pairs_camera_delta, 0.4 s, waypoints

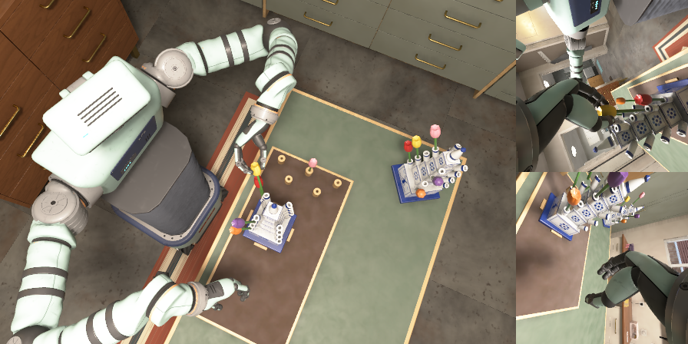R -64 291 849, 20 61 76, 88 -46 14, 41, tips 12 12 105, 18 66 106, 3 66 105. L -6 -11 896, 27 92 29, 95 -30 5, 17, tips 12 -24 104, 18 -55 105, 3 -53 105. Base. Camera 1102, 0 -29 -96

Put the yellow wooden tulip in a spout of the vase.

R: position x=+0 y=+0 z=+0 grip=+1 thumb thumb_x=+0 thumb_y=+0 thumb_z=+0 index index_x=+0 index_y=+0 index_z=+0 middle middle_x=+0 middle_y=+0 middle_z=+0 | L: position x=+0 y=+5 z=+5 grip=-15 thumb thumb_x=+1 thumb_y=-10 thumb_z=-3 index index_x=+0 index_y=+6 index_z=-2 middle middle_x=+0 middle_y=+3 middle_z=-1 | base forward=+0 left=+0 turn_left=+0.0
